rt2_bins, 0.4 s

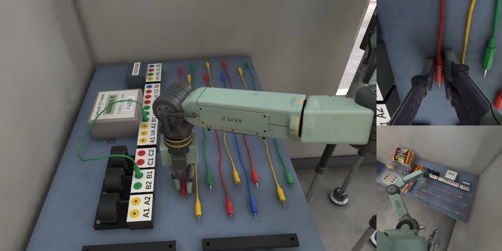R 790 -49 19, 2 6 -100, -93 38 0, 12. Base. Camera 924 365 617, -27 -69 -68, -91 41 -6

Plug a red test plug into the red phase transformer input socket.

0 128 129 132 128 128 128 255 128 128 128
